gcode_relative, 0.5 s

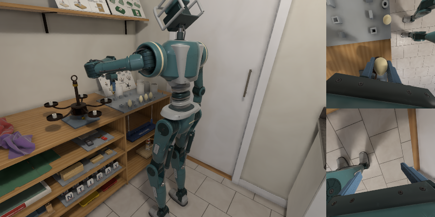R 83 -329 482, 0 0 -100, 0 -100 0, 110. L 495 164 1001, 0 -1 -100, -97 26 0, 33. Base. Camera -626 871 1421, 60 -69 -41, -74 -67 5

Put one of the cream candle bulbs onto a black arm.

T2 G91 G1 X6.3 Y54.4 Z-10.2 A-0.2 B0.5 C33.3 S24.5
